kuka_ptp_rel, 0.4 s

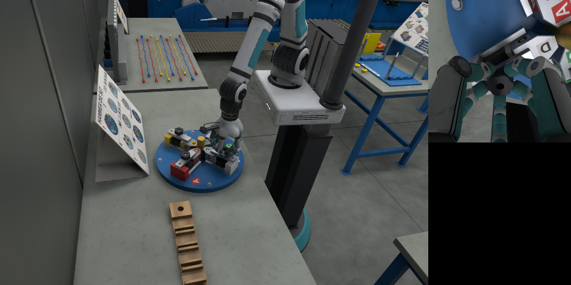R joints -41 18 131 1 30 167, 352 256 108, 0 0 -100, -59 -80 0, 32, tips 0 -24 146, 23 -8 146, 15 20 146, -14 20 146, -22 -7 146. Torso joints 748. Base. Camera 593 1102 835, -18 -76 -62, -98 16 8

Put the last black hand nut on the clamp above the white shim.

PTP_REL {A1 -0.09, A2 -0.03, A3 0.05, A4 0.02, A5 -0.02, A6 0.22}
GRIP(34.4)
SET_thumb({thumb_x 0.0, thumb_y -13.5, thumb_z 6.1})
SET_index({index_x 17.9, index_y -5.1, index_z 8.9})
SET_middle({middle_x 11.8, middle_y 15.6, middle_z 9.3})
SET_ring({ring_x -12.0, ring_y 15.3, ring_z 9.3})
SET_little({little_x -16.7, little_y -5.2, little_z 8.3})
